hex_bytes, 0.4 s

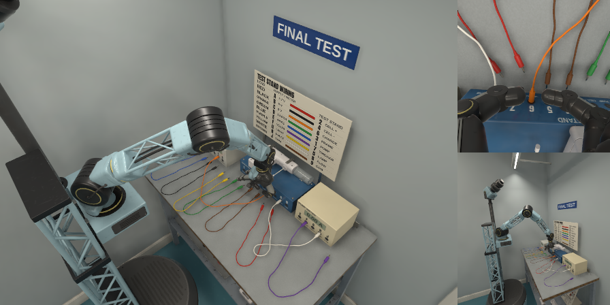R 112 1226 991, 0 100 7, -69 -5 72, 21, tips 0 -23 158, 30 125 157, 0 21 160, -30 125 157. Camera 1326, -3 69 72, 100 4 0

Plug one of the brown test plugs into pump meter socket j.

8099B38387D3810807DC5800800800800800800800800800800800800
